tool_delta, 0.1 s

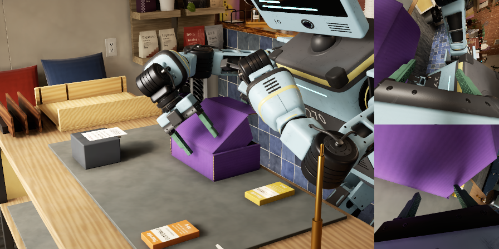R 26 480 1317, 59 79 -17, 75 -62 -23, 82. L 191 357 1445, 14 43 89, 56 -77 29, 100. Base. Camera 580, -1 31 95, 100 2 0

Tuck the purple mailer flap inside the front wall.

R500500499500500500500 L477484522513494513501 B500500500
